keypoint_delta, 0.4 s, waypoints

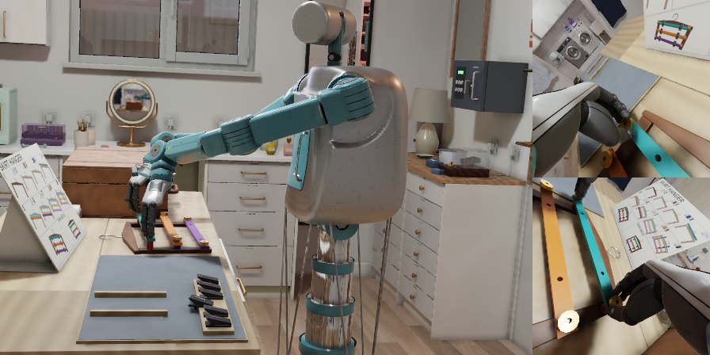R -370 468 2264, 0 100 0, -61 0 -79, 18, tips 16 30 124, 23 62 126, 7 63 125. L -292 467 1956, 0 100 0, 2 0 100, 16, tips 15 -32 124, 24 -63 125, 7 -64 124. Base. Camera 530, 1 15 99, 100 -5 0

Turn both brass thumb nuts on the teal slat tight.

R500500500496500483504500517t501511497i499493498m499493498 L500500500506499484494500516t502484495i499508497m499507498
